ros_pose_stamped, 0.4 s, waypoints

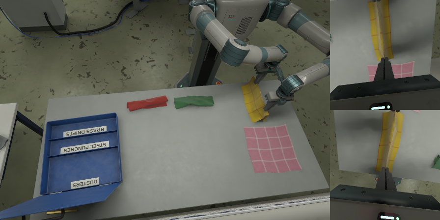R 401 135 998, 0 0 -100, 1 -100 0, 2. L 594 135 998, 0 0 -100, -1 100 0, 2. Base. Camera 1073 -565 2045, -45 8 -89, 11 99 4
right_pose: {position: {x: 0.4014, y: 0.1352, z: 0.9981}, orientation: {x: -1.000, y: -0.004, z: 0.000, w: 0.000}}
right_gripper: {position: 0.0020}
left_pose: {position: {x: 0.5942, y: 0.1347, z: 0.9983}, orientation: {x: 0.007, y: -1.000, z: -0.002, w: 0.001}}
left_gripper: {position: 0.0021}
base: {forward: 0.0000, left: 0.0000, turn_left: 0.000}

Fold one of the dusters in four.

right_pose: {position: {x: 0.4014, y: 0.1349, z: 1.0333}, orientation: {x: -1.000, y: -0.004, z: 0.001, w: -0.001}}
right_gripper: {position: 0.0000}
left_pose: {position: {x: 0.5943, y: 0.1346, z: 1.0333}, orientation: {x: 0.007, y: -1.000, z: -0.002, w: 0.002}}
left_gripper: {position: 0.0000}
base: {forward: 0.0000, left: -0.0002, turn_left: 0.000}
